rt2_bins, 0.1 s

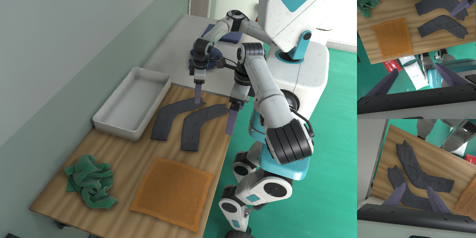R 407 -18 937, 0 0 -100, -32 95 0, 73. L 182 244 1111, 0 0 -100, 0 -100 0, 128. Base. Camera 108 966 1788, 26 -66 -70, -92 -40 3

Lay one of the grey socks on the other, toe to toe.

0 135 114 114 128 128 145 129 128 128 128 128 128 128 0 128 128 128
